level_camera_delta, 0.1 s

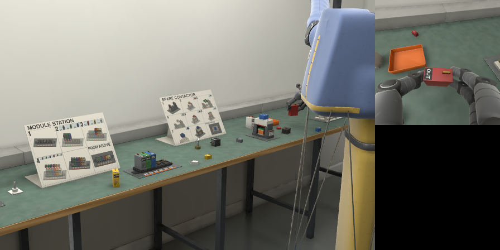R 712 718 3234, -27 75 60, 92 1 40, 51, tips 0 -36 176, 15 37 178, -15 37 178. Base. Camera 853, 0 25 97, 100 -1 0

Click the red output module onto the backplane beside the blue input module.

R500493501500500500485t500544481i500465489m500463487 B500500500
